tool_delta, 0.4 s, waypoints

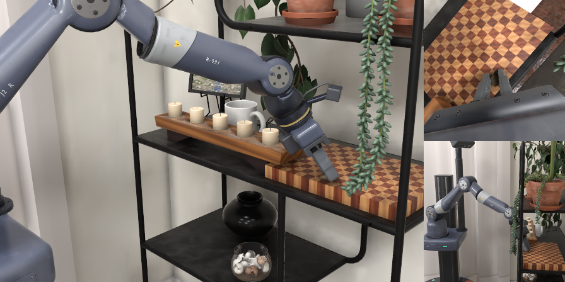R 211 394 987, 52 85 8, 15 -1 -99, 19. Camera 438, -1 32 95, 100 3 0

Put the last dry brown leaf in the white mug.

R506500495500503500499
